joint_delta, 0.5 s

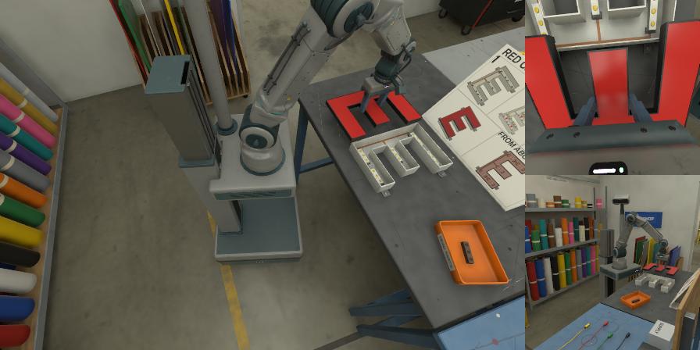R joints 13 22 39 116 -18 48 -70, 463 146 87, 0 0 -100, -96 -28 0, 57. Torso joints 488. Base. Camera 75 -504 749, -2 50 -86, 100 -4 -5

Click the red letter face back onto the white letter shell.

R623522474459497517346490 B500500500
